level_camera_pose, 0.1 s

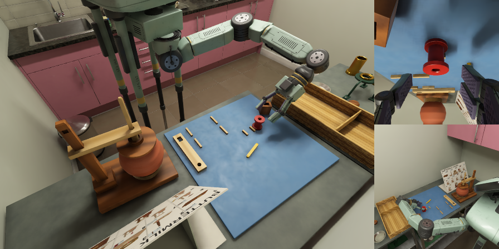R 298 532 552, -64 71 -30, 42 0 -91, 68. Base. Camera 622, -3 73 68, 100 4 0
R574633388436571470542500409068 B500500500

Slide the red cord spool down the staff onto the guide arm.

R571639387436571470542500409068
